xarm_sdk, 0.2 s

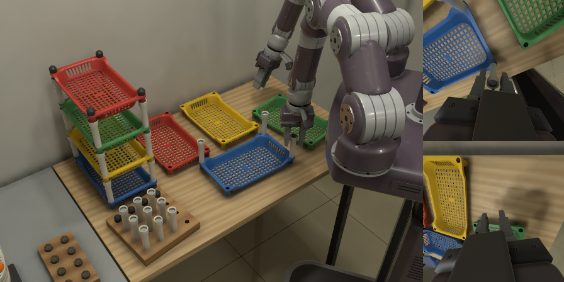R 450 -424 92, 28 16 -95, -29 -92 -25, 25. L 257 -131 103, 1 0 -100, -95 -30 0, 34. Base. Camera 92 994 1037, 28 -71 -64, -94 -35 -2
right.set_servo_cartesian([449.8, -424.5, 91.7, -165.3, -12.3, -20.7])
right.set_gripper_position(230)
left.set_servo_cartesian([256.6, -130.8, 102.8, -179.7, -0.2, -72.6])
left.set_gripper_position(305)
base.move(0.0, 0.0, 0.0)

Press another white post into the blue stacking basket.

right.set_servo_cartesian([449.5, -424.5, 91.6, -165.3, -12.3, -20.7])
left.set_servo_cartesian([256.7, -131.1, 109.0, -179.7, -0.2, -72.7])
base.move(0.0, 0.1, 0.0)
